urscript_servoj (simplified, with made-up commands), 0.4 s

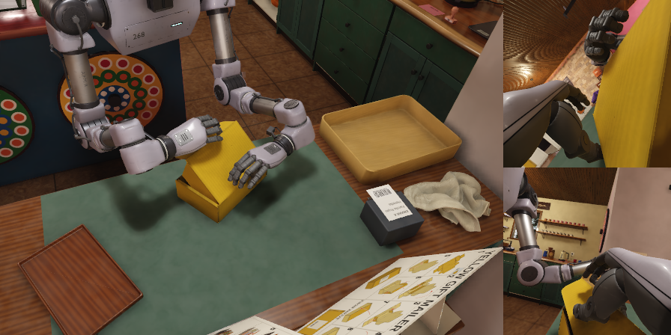R joints 2 6 126 91 -93 -26, 343 -35 179, -31 71 -64, 32 71 63, 50, tips 15 14 124, 23 79 125, 5 79 125, -14 80 122, -35 80 110. L joints 19 -6 93 72 -91 -68, 497 -12 94, 4 -67 -74, -5 74 -67, 76, tips 15 -1 124, 25 -92 126, 5 -92 125, -15 -92 122, -37 -91 108. Torso joints 491. Base. Camera 1038 -478 888, -51 47 -72, 63 77 5
right: servoj([0.0393, 0.1044, 2.1999, 1.5891, -1.6318, -0.4490])
right: rq_move(122)
right: set_thumb([0.015, 0.014, 0.124])
right: set_index([0.023, 0.079, 0.125])
right: set_middle([0.005, 0.079, 0.125])
right: set_ring([-0.014, 0.080, 0.122])
right: set_little([-0.035, 0.080, 0.110])
left: servoj([0.3262, -0.1109, 1.6275, 1.2565, -1.5927, -1.1848])
left: rq_move(54)
left: set_thumb([0.015, -0.001, 0.124])
left: set_index([0.025, -0.092, 0.126])
left: set_middle([0.005, -0.092, 0.125])
left: set_ring([-0.015, -0.092, 0.122])
left: set_little([-0.037, -0.091, 0.108])
set_torso([0.491])
set_base([0.000, 0.000, 0.0000])

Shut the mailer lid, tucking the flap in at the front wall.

right: servoj([-0.0138, 0.1401, 2.1682, 1.6393, -1.5170, -0.4734])
right: rq_move(119)
right: set_thumb([0.014, 0.014, 0.124])
right: set_index([0.023, 0.080, 0.125])
right: set_middle([0.005, 0.080, 0.125])
left: servoj([0.3229, -0.1213, 1.6458, 1.2466, -1.5982, -1.1704])
left: rq_move(53)
left: set_thumb([0.015, -0.002, 0.124])
left: set_index([0.024, -0.092, 0.126])
left: set_little([-0.038, -0.091, 0.108])
